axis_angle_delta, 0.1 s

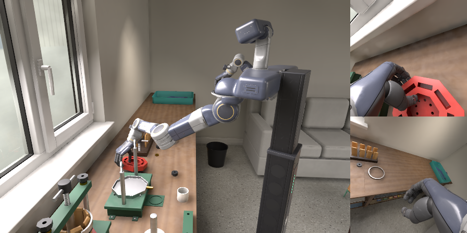R 397 -377 404, 0 0 -100, 99 -17 0, 16, tips 15 31 124, 23 63 126, 6 62 126, -10 40 66, -22 39 59. L 650 266 60, -4 -7 -100, -47 -88 8, 34, tips 17 -21 125, 20 -70 125, 4 -70 125, -12 -68 121, -28 -66 109. Base. Camera -290 1072 735, 56 -77 -31, -81 -59 1

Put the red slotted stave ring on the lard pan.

right position: -0.1 0.0 0.0; gripper: 1.6; thumb: 0.0 0.0 0.0; index: 0.0 -0.1 -0.1; middle: 0.0 0.0 0.0; ring: 0.0 0.0 0.0; little: 0.1 0.0 0.0
left position: 0.0 -0.1 0.2; rotation: -0.92 0.39 -0.02 0.7; gripper: 1.9; thumb: 0.0 -3.4 -1.2; index: 0.0 1.7 -0.5; middle: 0.1 0.8 -0.3; ring: 0.0 0.4 -0.1; little: 0.0 -0.1 0.0
base: 0.0 0.0 0.0
